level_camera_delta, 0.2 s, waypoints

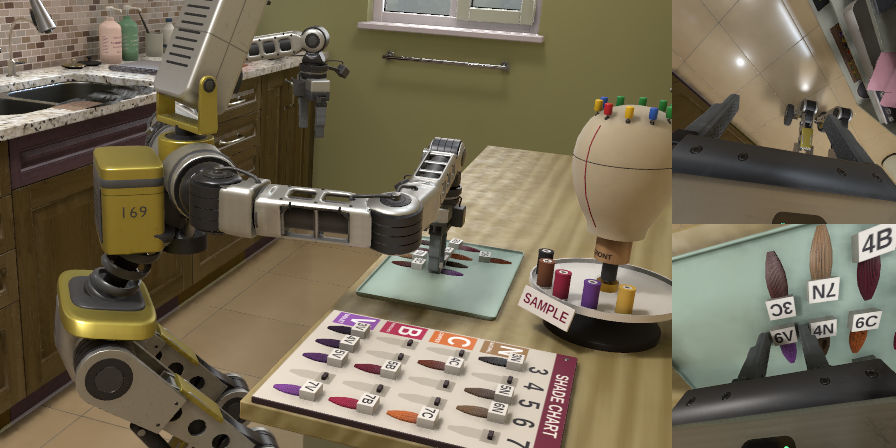R 222 543 1485, 0 100 -1, 32 1 95, 38. L -40 388 1954, 0 100 0, 35 0 -94, 110. Base. Camera 568, 2 31 95, 100 -5 0

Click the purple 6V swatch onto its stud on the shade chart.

R500502500500500500500 B500500500
